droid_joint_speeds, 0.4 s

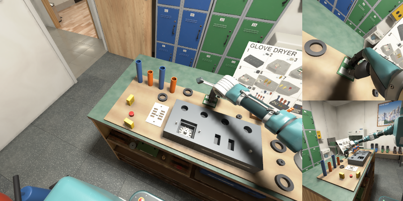R joints 70 28 -87 75 40 -60 66, 685 -87 35, 0 -1 -100, 100 -10 0, 10, tips 15 31 125, 24 56 126, 7 56 126, -10 40 66, -21 39 59. Torso joints 765. Base. Camera 124 27 619, 56 25 -79, 40 -92 0

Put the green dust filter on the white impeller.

[0.06, 0.03, 0.04, 0.08, 0.05, -0.09, -0.03, 1.00, 0.005, 0.046, -0.016, -0.005, -0.017, -0.009, -0.002, -0.013, -0.011, 0.000, 0.000, -0.013, 0.000, 0.000, -0.008, 0.000, 0.000, 0.000, 0.000]
